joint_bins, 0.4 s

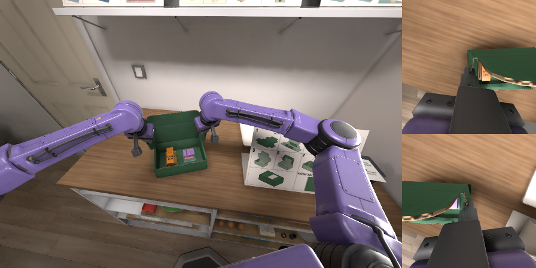R joints 99 41 90 103 -73 -97 79, 572 -123 185, 42 4 -91, 22 -97 6, 2. L joints 102 40 87 103 -72 -96 80, 570 121 185, 42 -3 -91, -21 -98 -6, 2. Torso joints 748. Base. Head -12 44. Camera 129 -17 608, 71 -15 -69, -21 -98 0

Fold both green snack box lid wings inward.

128 131 119 156 93 133 200 0 133 128 114 155 93 133 203 0 128 128 128 128 128 128
